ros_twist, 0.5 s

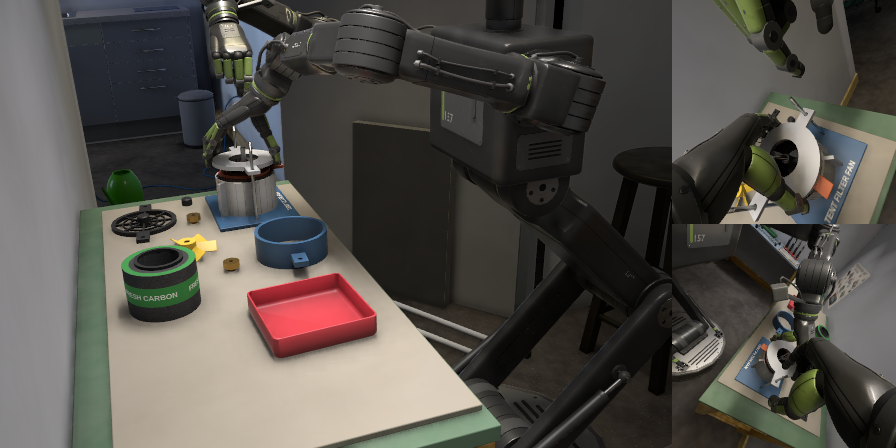R 445 -273 212, 0 1 -100, -2 100 1, 29, tips 15 17 125, 15 77 125, 6 43 74, -10 41 66, -22 39 60. L 475 -155 110, 1 0 -100, -86 52 -1, 96, tips 15 16 121, 21 -112 120, 4 -111 123, -13 -107 121, -28 -104 102. Base. Camera 672 1103 486, -26 -89 -38, -95 30 -4

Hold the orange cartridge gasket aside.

right_twist: {linear: {x: 0.000, y: 0.000, z: 0.000}, angular: {x: 0.00, y: 0.00, z: 0.00}}
right_gripper: {position: 0.028}
right_thumb: {thumb_x: 0.000, thumb_y: 0.000, thumb_z: 0.000}
right_index: {index_x: 0.000, index_y: 0.000, index_z: 0.000}
right_middle: {middle_x: 0.000, middle_y: 0.000, middle_z: 0.000}
right_ring: {ring_x: 0.000, ring_y: 0.000, ring_z: 0.000}
right_little: {little_x: 0.000, little_y: 0.000, little_z: 0.000}
left_twist: {linear: {x: -0.001, y: 0.002, z: 0.121}, angular: {x: 0.01, y: 0.01, z: 0.00}}
left_gripper: {position: 0.096}
left_thumb: {thumb_x: -0.003, thumb_y: 0.003, thumb_z: -0.002}
left_index: {index_x: 0.000, index_y: 0.000, index_z: 0.000}
left_middle: {middle_x: 0.000, middle_y: 0.000, middle_z: 0.000}
left_ring: {ring_x: 0.000, ring_y: 0.000, ring_z: 0.000}
left_little: {little_x: 0.000, little_y: 0.000, little_z: 0.000}
cmd_vel: {linear: {x: 0.000, y: 0.000}, angular: {z: 0.000}}
